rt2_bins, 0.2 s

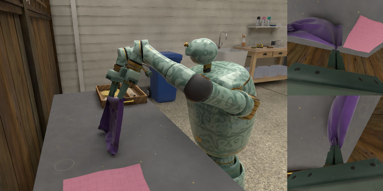R 620 -129 224, 37 1 -93, 80 51 32, 2. L 613 60 278, 45 0 -89, 0 100 0, 2. Base. Camera 781 855 563, -30 -89 -33, -95 32 0

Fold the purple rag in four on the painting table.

0 117 128 118 126 131 131 248 116 128 118 129 130 128 248 128 128 128
